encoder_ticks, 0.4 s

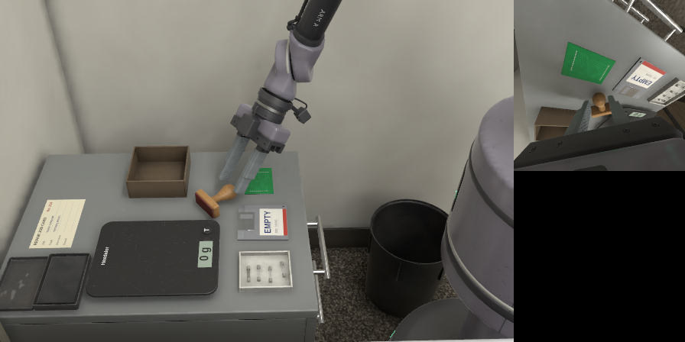R joints -9 68 90 63 41 -151, 530 221 39, 7 57 -82, -99 14 0, 39. Torso joints 37. Camera -54 767 757, 52 -55 -66, -72 -69 0
1951,2823,3068,2765,2512,330,39,37

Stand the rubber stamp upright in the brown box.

1936,2860,3037,2790,2503,324,39,37
